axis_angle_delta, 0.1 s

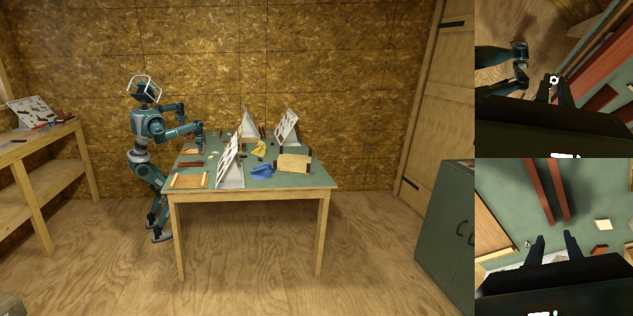R 292 -490 126, 0 0 -100, 58 81 0, 38. L 397 218 132, 0 0 -100, 100 -9 0, 16. Base. Camera -398 -2262 839, 46 80 -38, 86 -50 -2

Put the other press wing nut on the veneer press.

right position: -0.1 -1.3 -0.6
left gripper: 0.0
base: 0.0 0.0 0.0
